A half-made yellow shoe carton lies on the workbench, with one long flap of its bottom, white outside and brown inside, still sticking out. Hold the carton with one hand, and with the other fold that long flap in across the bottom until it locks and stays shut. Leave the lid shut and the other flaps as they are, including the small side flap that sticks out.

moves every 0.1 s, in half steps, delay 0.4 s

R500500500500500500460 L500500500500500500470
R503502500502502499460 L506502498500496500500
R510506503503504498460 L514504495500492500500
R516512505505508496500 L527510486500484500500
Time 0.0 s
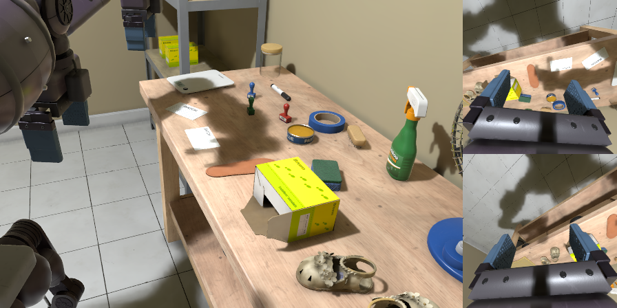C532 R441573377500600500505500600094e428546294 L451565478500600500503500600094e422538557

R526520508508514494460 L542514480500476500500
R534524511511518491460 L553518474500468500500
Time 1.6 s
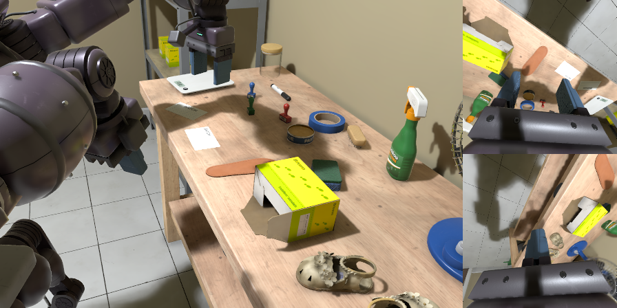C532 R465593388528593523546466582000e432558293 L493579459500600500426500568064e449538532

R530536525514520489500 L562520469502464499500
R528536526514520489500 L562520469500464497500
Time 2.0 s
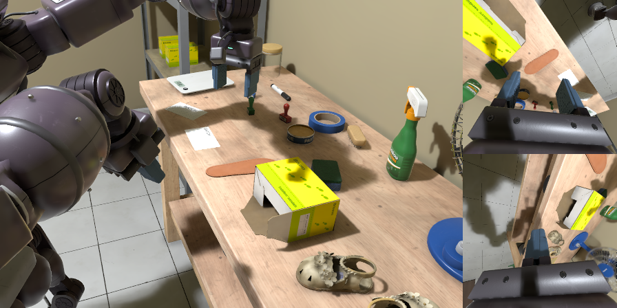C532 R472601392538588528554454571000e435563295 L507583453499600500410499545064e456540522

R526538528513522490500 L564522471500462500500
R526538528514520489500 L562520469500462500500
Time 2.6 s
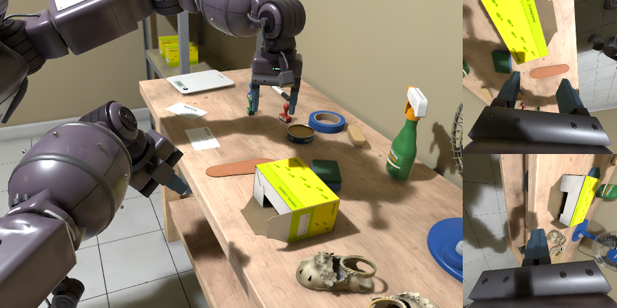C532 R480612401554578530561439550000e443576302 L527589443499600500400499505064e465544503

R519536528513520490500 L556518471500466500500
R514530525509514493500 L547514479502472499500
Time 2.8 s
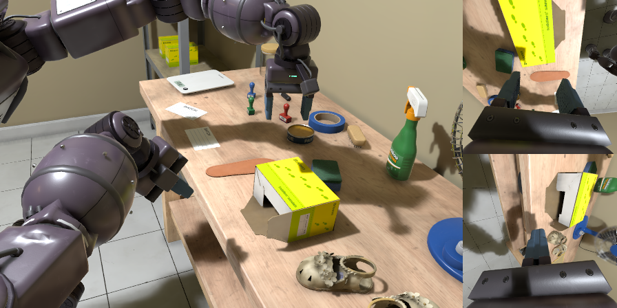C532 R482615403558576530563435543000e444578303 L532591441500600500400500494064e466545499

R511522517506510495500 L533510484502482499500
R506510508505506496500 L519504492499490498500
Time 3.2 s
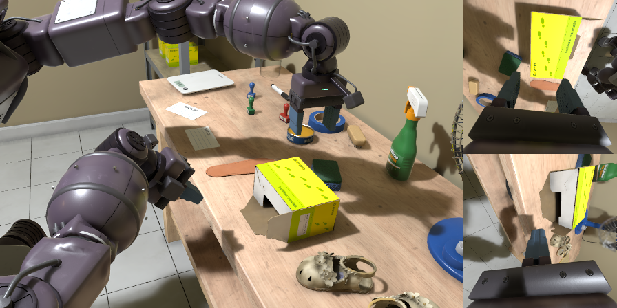C532 R486623410567569528563428528000e448588310 L544595435499600500405499470064e469552481

hold
R500512500e500524500 L502514499501500502500e505508506
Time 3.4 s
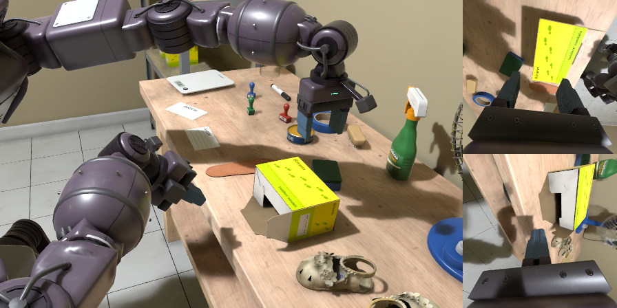C532 R487625411569567527562426524000e449592313 L547596434500600500407500464064e470556471

R500532500500500503500e501576502 L502540499e519530521
R500556500499500506500e504620505 L504564499501500504500e531550540
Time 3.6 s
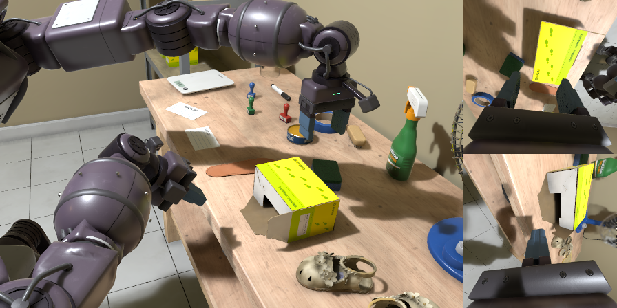C532 R487625411569567527562426524000e449593313 L548596434500600500407500463064e470556471

R503562500e505632506 L506568501e536560550
R502554499e506620508 L503552500e534556550
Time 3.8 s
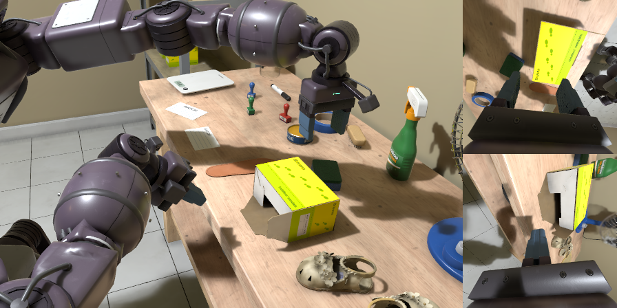C532 R487625411569567527562426524000e449593313 L548596434500600500407500463064e470556471

R500536500e509598508 L497530500e527546545
R498530501500500497500e510588510 L494524499e525546539
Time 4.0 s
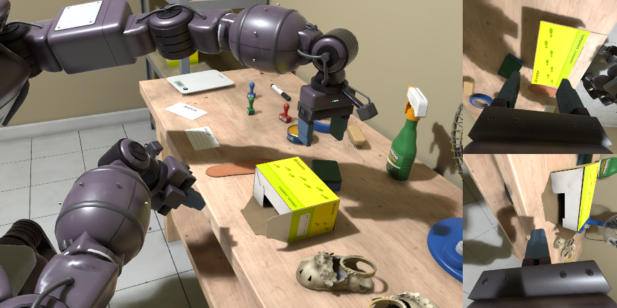C532 R487630411568568527564427524000e449599313 L547602433499600500407499463064e471558472

R501528502500500497500e511584511 L497522500499500498500e523548536
R502516499499500496500e513574513 Le520544530
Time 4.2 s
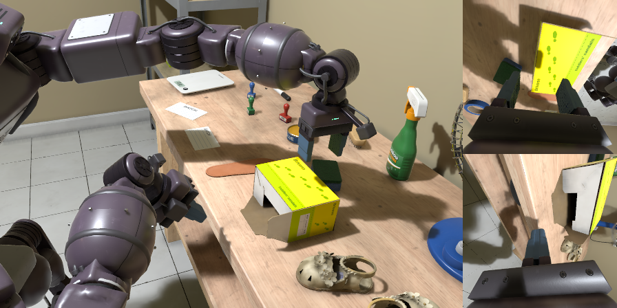C532 R487638411567569527565428524000e450613313 L548610434497600500407498463064e475566477

R502496499e509542511 L497490500499500496500
R500492500500500497500 L497486500
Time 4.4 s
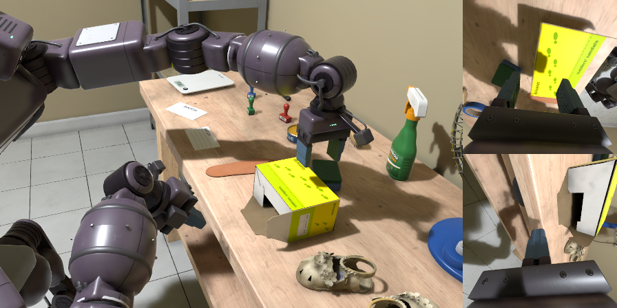C532 R487642411568569527564427524000e451629315 L548613434498600500407499463064e479573484

R498496501
hold
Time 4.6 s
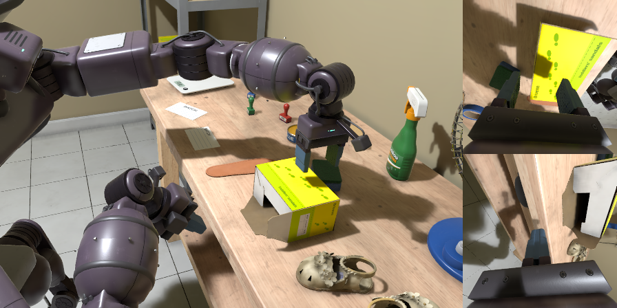C532 R487644411568568527564427524000e451633315 L548615434499600500407499463064e480576486

hold
R500504500 L498506501499500506500
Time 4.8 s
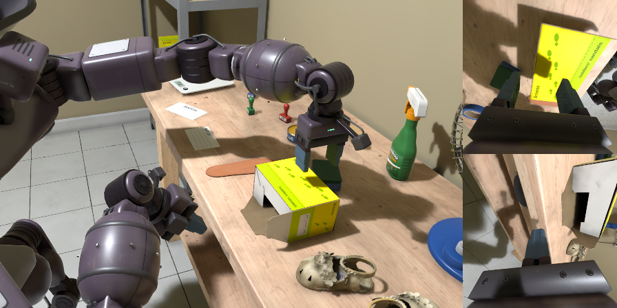C532 R488643411569567527563426525000e453639317 L548614434501600500407500463064e482579489

R500504500 L496504501496500511500
R503512500 L496516501493500518500
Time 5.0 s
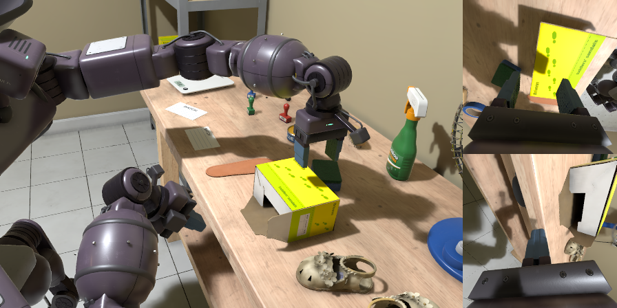C532 R487643411569567527562426525000e452639317 L547613434501600500407501463064e481578489

R506516501 L497526502491500525500
R504516502 L492528503490500530500
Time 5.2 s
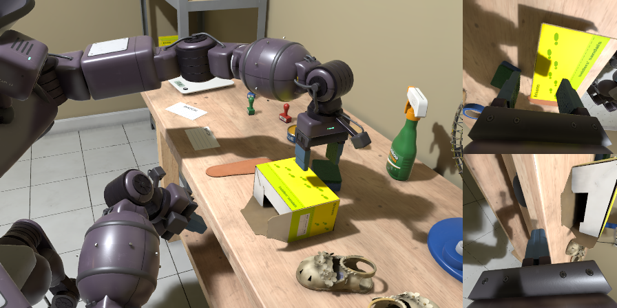C532 R487643411569567527562426525000e452639317 L547613434499600500407499463064e482578488

R504518502 L491530502487500533500
R504520502 L494538502489500531500
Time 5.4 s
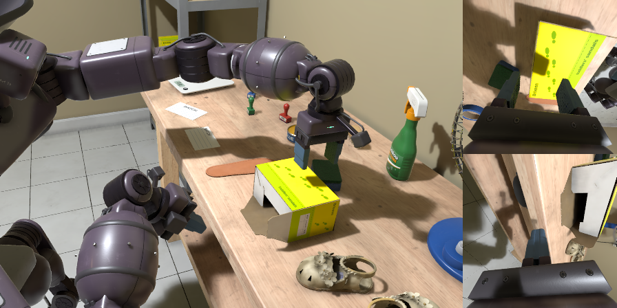C532 R487644411569567527562426525000e452639317 L547614434495600498407495463064e482578488

R506520501 L496538501489500529500
R506518501 L496532498493500521500
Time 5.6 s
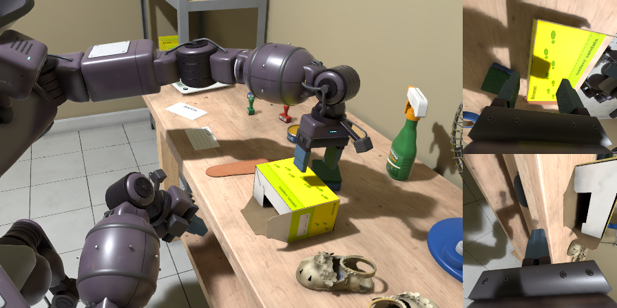C532 R488646411569567527562426525000e451640317 L546617434483598493409482464064e482582484

R504518502 L497524500495500514497
R502518503 L498516501
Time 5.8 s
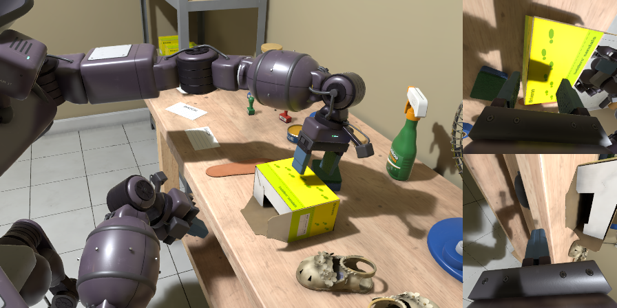C532 R488648412569567527562426525000e451640316 L546620434474596490411472465064e482584482

R504516502 L500508500
R504512502 L500504500500500500500
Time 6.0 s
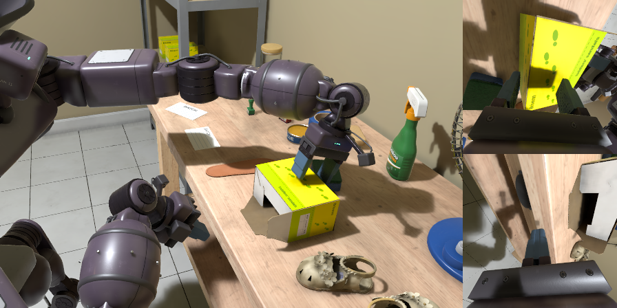C532 R489650412569567527562426525000e450641316 L545624434465593486414462466064e483587477

R503508500 L500502500500500500497
hold
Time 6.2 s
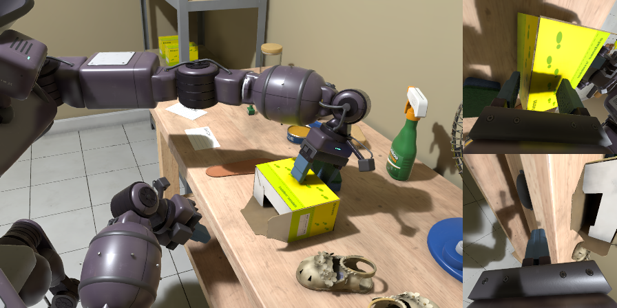C532 R489652412569567527562426525000e450642316 L545627434461591485415458467064e483589473

R500502500 L499502498500500500497
L492502496
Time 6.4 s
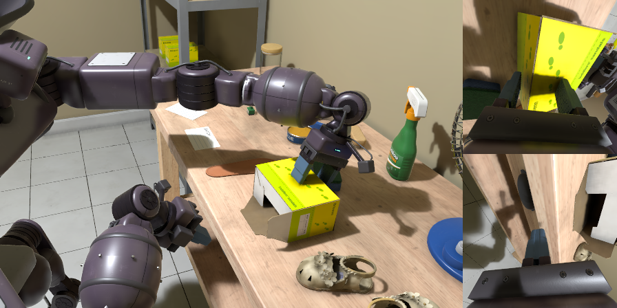C532 R490653412569567527562426525000e449643316 L545627434461591485415458467061e483589473

L485502494500500500497
L473502491
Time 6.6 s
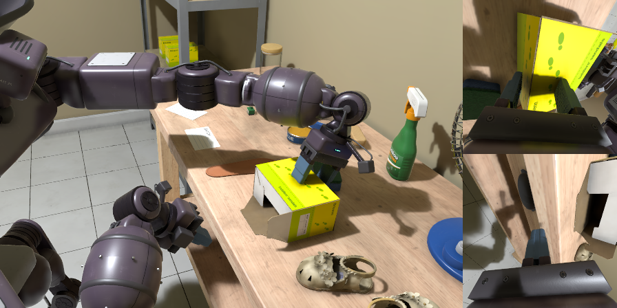C532 R490654412569567527562426525000e449643316 L545627434461591485415458467058e483590473

L461504485500500500497
L451504482
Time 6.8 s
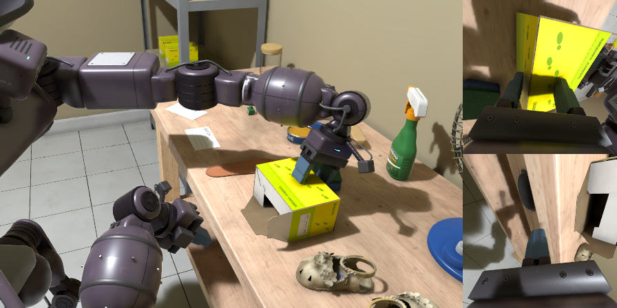C532 R490654412569567527562426525000e449643316 L545627434461591485415458467055e483589473

L447504480
L447504480500500500497
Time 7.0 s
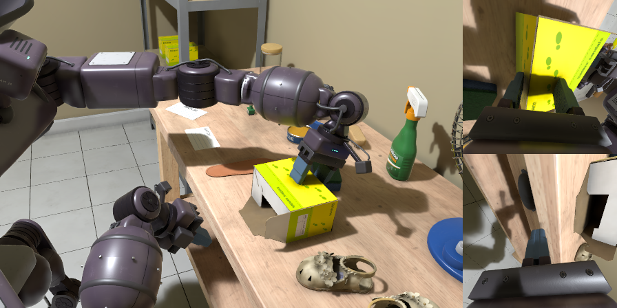C532 R490654412569567527562426525000e449643316 L542627433461591485415458467053e483590479

L452504481
L465504487
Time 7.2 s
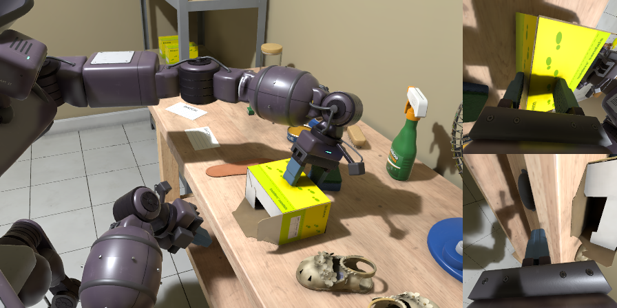C532 R490654412569567527562426525000e449643316 L538627432461591485415458467052e483590482

L475504491
L488504497500500500497
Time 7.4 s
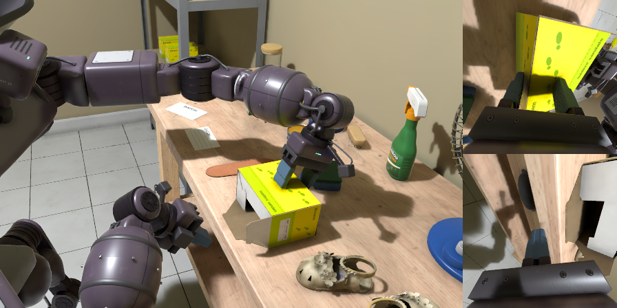C532 R490654412569567527562426525000e449643316 L533627430461591485415458467052e483591488

L496504498
hold
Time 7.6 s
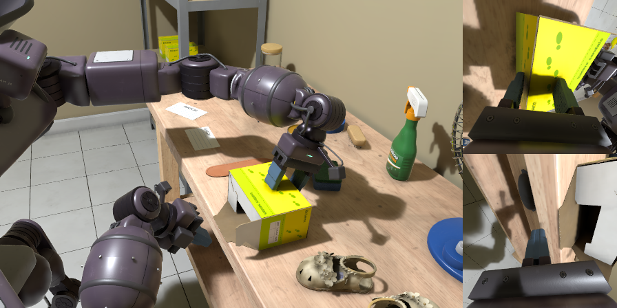C532 R490654412569567527562426525000e449643316 L528627428461591485415458467052e482591491

L500504500500500500497
hold
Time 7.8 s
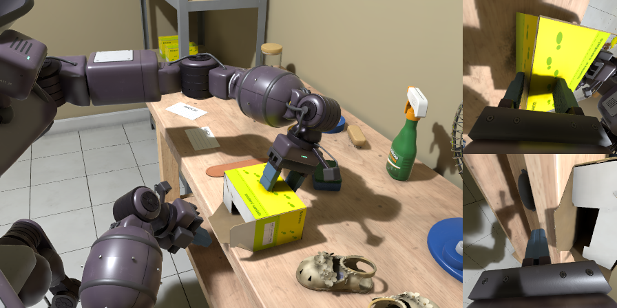C532 R490654412569567527562426525000e449643316 L526627427461591485415458467051e482591493

hold
L499504498502500499497
hold
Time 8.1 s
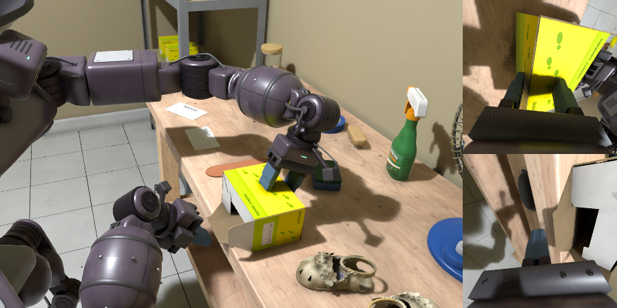C532 R490654412569567527562426525000e449643316 L526627427460591485416458467051e482592493

hold
L500504500500500497497
hold
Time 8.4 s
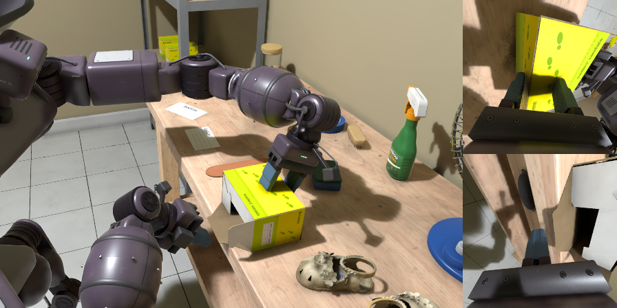C532 R490654412569567527562426525000e449643316 L526627427460590485416457467050e482592493

hold
L500504500500500500500
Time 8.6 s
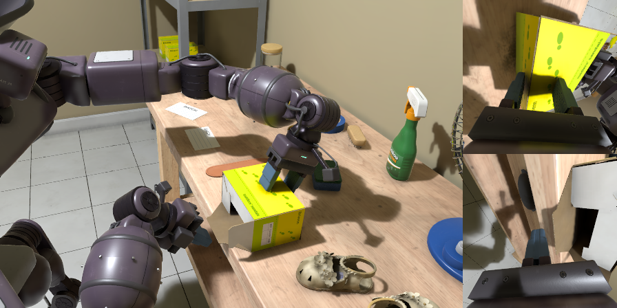C532 R490654412569567527562426525000e449643316 L526627427460590485416457467050e482592493

hold
L500504500500500500497
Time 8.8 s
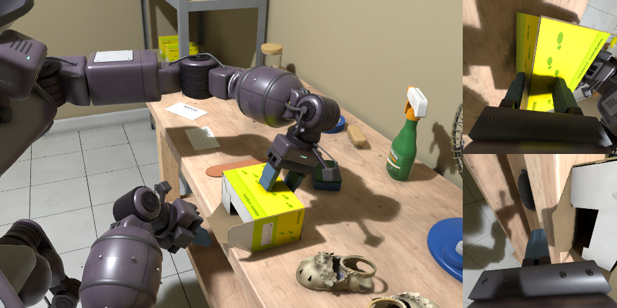C532 R490654412569567527562426525000e449643316 L526626427461591485416458467050e482592493

hold
L500504500502500499497
hold
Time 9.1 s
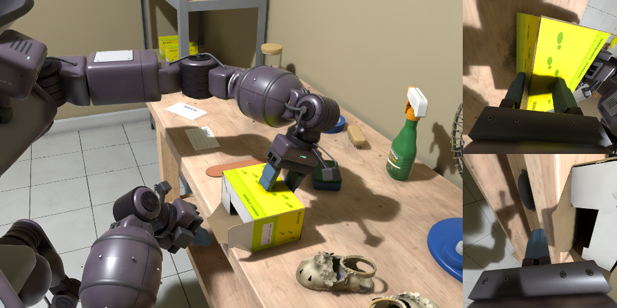C532 R490654412569567527562426525000e449643316 L526626427461591485416458467049e482592493

hold
L500506500500500497497
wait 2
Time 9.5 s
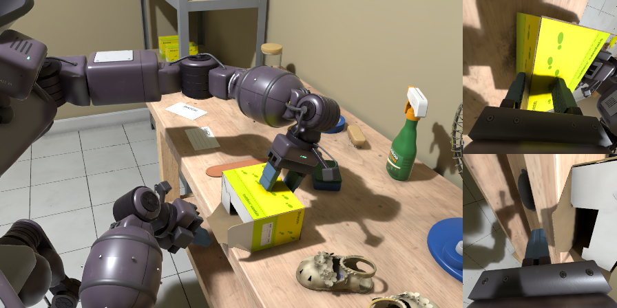C532 R490654412569567527562426525000e449643316 L526626427460591485416458467048e482592493

L500506500500500500500
hold
hold
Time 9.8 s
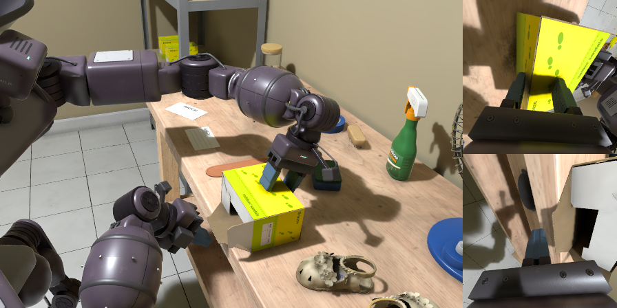C532 R490654412569567527562426525000e449643316 L526626427461591485416458467048e482592494

L500506500502500499497
hold
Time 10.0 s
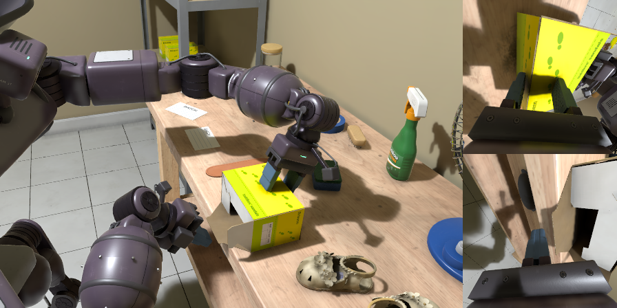C532 R490654412569567527562426525000e449643316 L526626427461591485416458467048e482592494

hold
hold
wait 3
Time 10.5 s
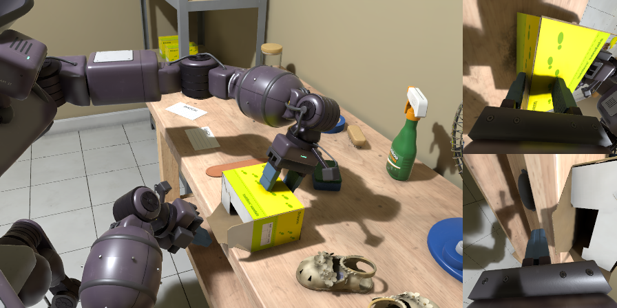C532 R490654412569567527562426525000e449643316 L526626427461591485416458467047e482592493

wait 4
R507496502
R512490506500502500500
R512484506
R507480502
R506474501
R507470502
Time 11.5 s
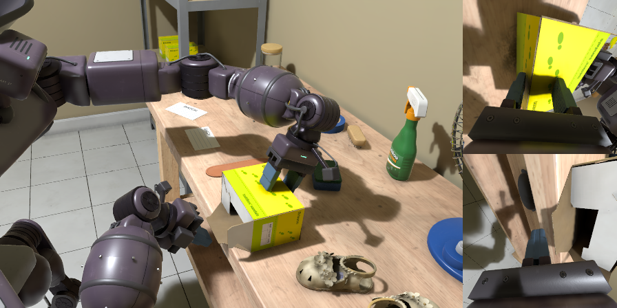C532 R491653412569567527562426525000e450643317 L526626427461591485416458467047e482592493

R514468505
R519470508
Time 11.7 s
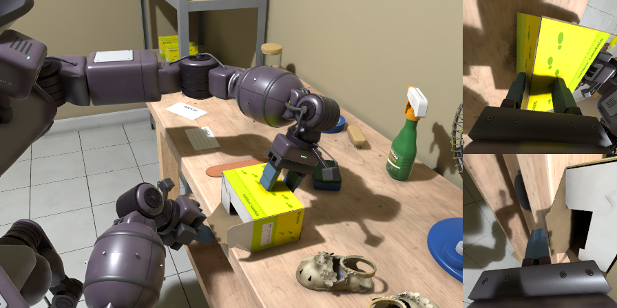C532 R492652413569567526563426524000e450643318 L526626427461591485416458467047e482592493

R525474509
R526480510
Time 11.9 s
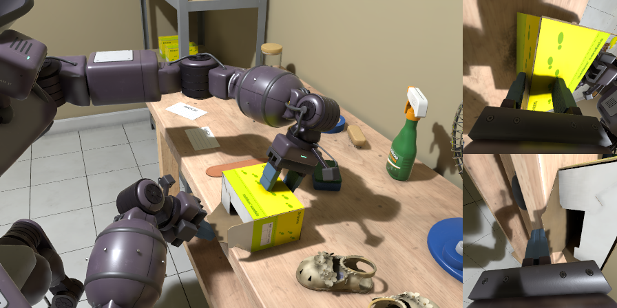C532 R492648413569567527562426524000e452641319 L526626427461591485416458467047e482592493

R526488510
R526494510
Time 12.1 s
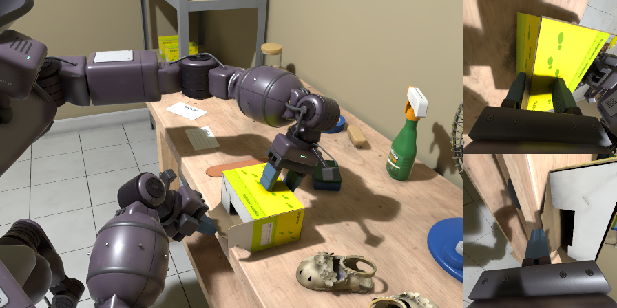C532 R494645414569567527562426524000e454639320 L526626427461591485416458467047e482592493

R522500508
R516504505
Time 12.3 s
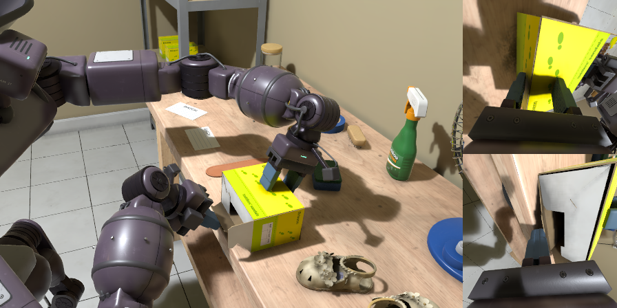C532 R496643414569567526562426524000e455638321 L526626427461591485416458467047e482592493

R511504504
R510502503 L502504499500500500518
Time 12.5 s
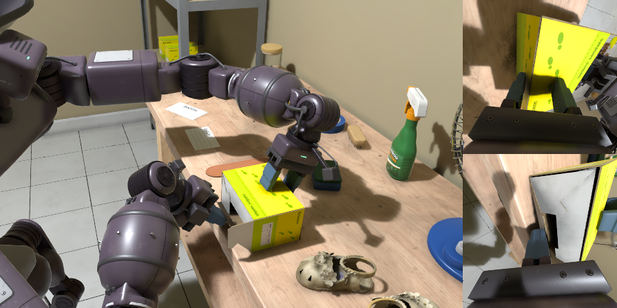C532 R499641416569567526563426524000e457637323 L526626427461591485416458467047e482592493

L506500501
R503502500 L511496504
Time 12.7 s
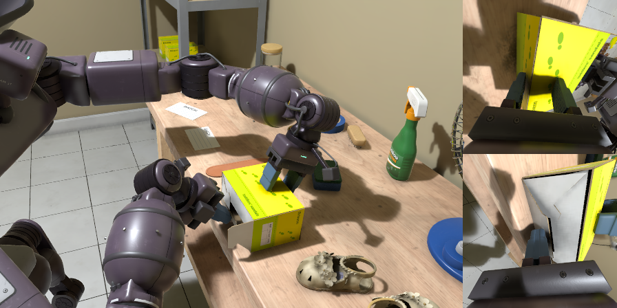C532 R501641416569567526563426524000e457637323 L526626427461591485416458467047e482592493

R507502502 L518494507
R515500506 L525492509
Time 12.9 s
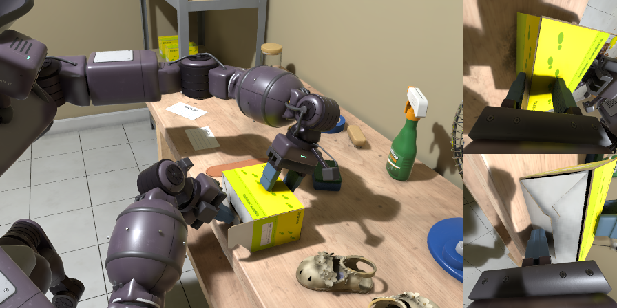C532 R502642417569567526562426524000e457637324 L526626427461591485416458467047e482592493

R527500512 L531496511
R539500515 L541500514
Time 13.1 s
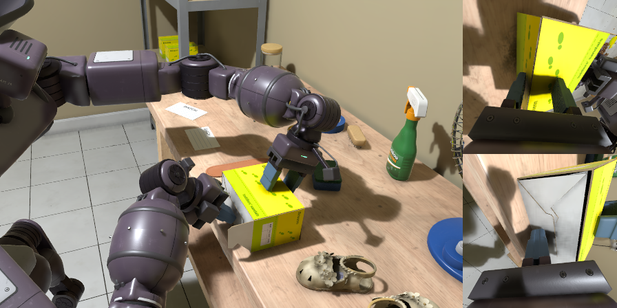C532 R503642417569567526563426524000e458637324 L527626427460590485416457467045e482591493

R543500517 L545500516502500499500
R542500515 L545500516
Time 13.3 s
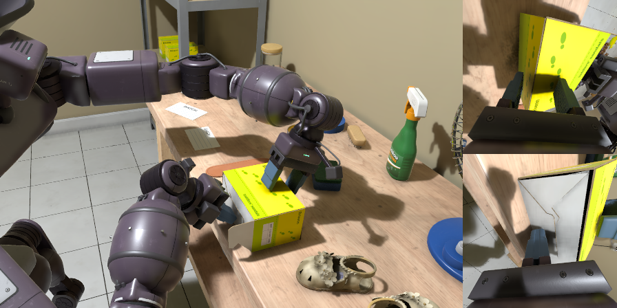C532 R504642417569567526563426524000e458637324 L529625428460591485416457467065e482591491

R533500513 L535500513
R522500508 L522500508
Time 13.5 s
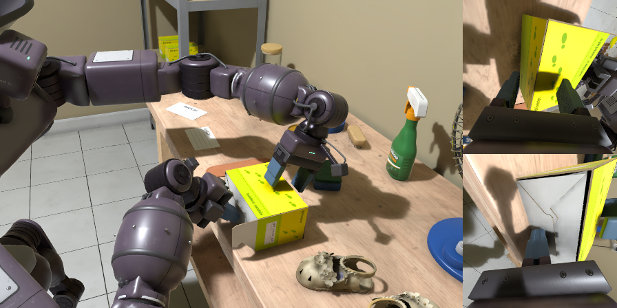C532 R507642419569567527562426524000e459636326 L532625429460591485416457467065e483590488

R511500504 L510500503
hold
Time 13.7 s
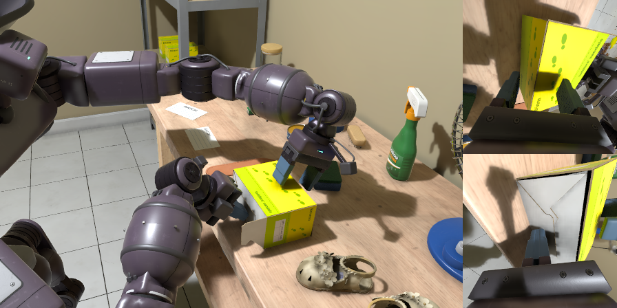C532 R510642420569567526563426524000e460636328 L536625431460591485416458467065e483590486

hold
hold
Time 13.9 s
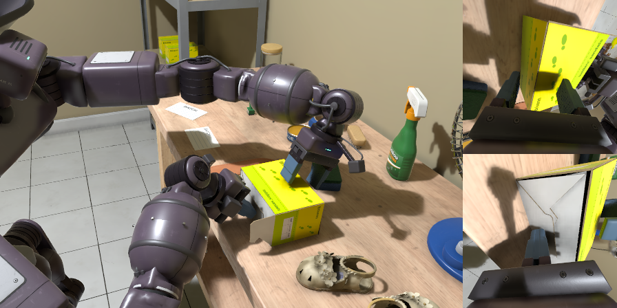C532 R514642422569567526563426524000e461635330 L540625432460591485416458467065e483590481

hold
R492500496 L501494502
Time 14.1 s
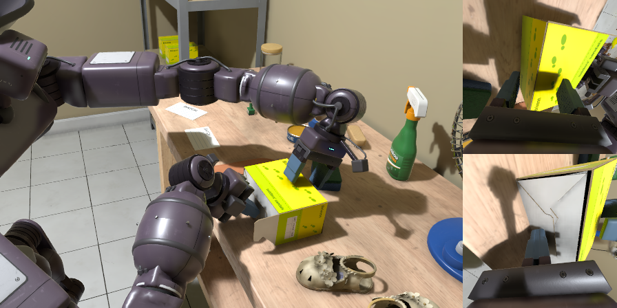C532 R516642422569567526563426524000e462635330 L541625433461591485416458467065e483589479

R481498492500500500540 L503486500500500500529
R467492487500500500540 L503472500
R457486483500500500540 L503462500
